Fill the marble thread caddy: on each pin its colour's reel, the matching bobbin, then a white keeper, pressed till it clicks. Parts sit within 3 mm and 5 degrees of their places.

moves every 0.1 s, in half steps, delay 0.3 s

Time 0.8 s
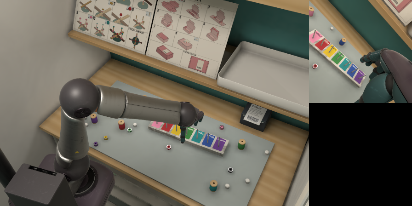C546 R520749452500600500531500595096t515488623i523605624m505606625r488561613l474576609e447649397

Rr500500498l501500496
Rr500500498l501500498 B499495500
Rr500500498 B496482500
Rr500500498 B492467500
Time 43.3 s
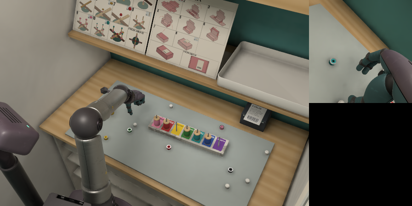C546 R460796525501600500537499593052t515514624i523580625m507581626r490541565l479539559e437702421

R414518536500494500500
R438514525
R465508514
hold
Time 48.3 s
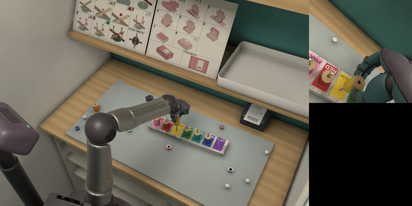C546 R513790500500600501545499589023t515527624i524564625m507565625r490542556l478542551e451701414

R499524498
hold
hold
hold
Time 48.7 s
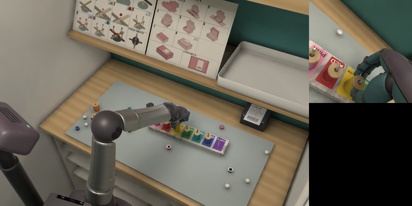C546 R513801500500600501545499589023t515527624i524564625m507565625r490542556l478542551e454702418

R499500498t500510498i499495499m500495499r500501500
R499496498t500504499i500498499m500498499r500501500
R499486498t500499500i500501500m500501500r500499500
R498474500t500497500i500503500m500503500r500499500
R491452502t500495500i500505500m500505500
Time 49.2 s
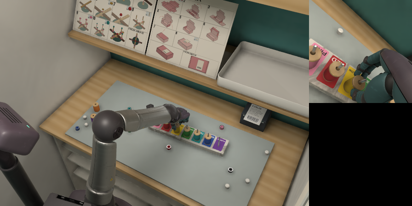C546 R513802500500600501545499589023t515527624i524564625m507565625r490542556l478542551e455703418

R476436504500498500500t500486500i500516500m500516500r500499504l500498504
R444434510t500490500i500513500m500513500r500499503l500499503
R407442517500496500500r500499507l501498505
R381460523500494500500
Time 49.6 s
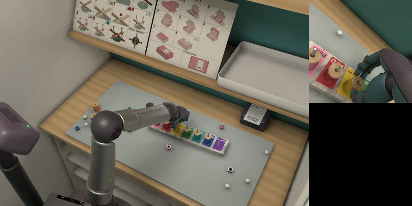C546 R513799501500600501545499589030t515523624i524567625m507568626r490542556l478542551e453702417

R369474528500494500500l500500502
R366488530500494500500r500500502l500500502
R364498529500494500500r500500502
R363506529500494500500r500500502l501499503
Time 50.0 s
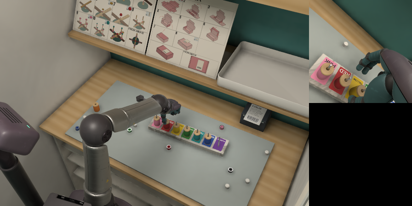C546 R500790503500600501543499590052t515513624i524580625m507581626r490540563l479539556e446700411

R363512529500494502500l500500502
R363516529500494502500
R364520529500494502500
R364522529500494500500
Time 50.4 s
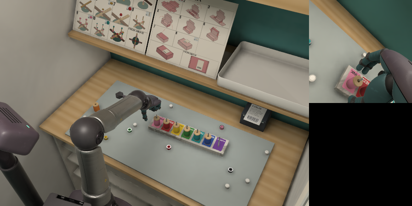C546 R479789508500600501540499592053t515513624i524580625m507581626r490540565l479539558e440699408

R365524527500494500500
R365526527500494500500
R365526527
R366528530500494500500
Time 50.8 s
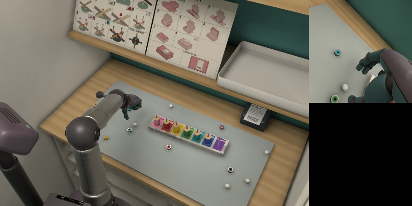C546 R456792513500600500537500593053t515513624i524580625m507581626r490540566l478539559e437699409

R369528528
R378526526500494502500
R391522522
R416516516501496502500
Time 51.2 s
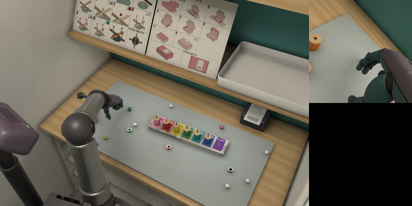C546 R434796518500600500534500594053t515513624i524580625m507581626r490540566l478539559e432700415

R439512511
R466506506
R483502502500498500500
hold
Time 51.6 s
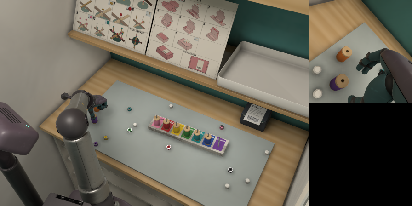C546 R416800523500600500532500595053t515513624i524580625m507581626r490540566l478539559e426702421

hold
hold
R502518499t500506500i500494500m500493500
R502536499t500512500i500488500m500487500
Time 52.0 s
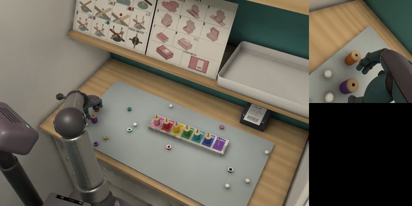C546 R411801524500600500531500595053t515513624i524580625m507581626r490540566l478539559e424703423

R503540497t500512500i500488500m500487500
R502532499t500510500i500489500m500494500
Rt500502500i500494500m500494500
Rt500503500
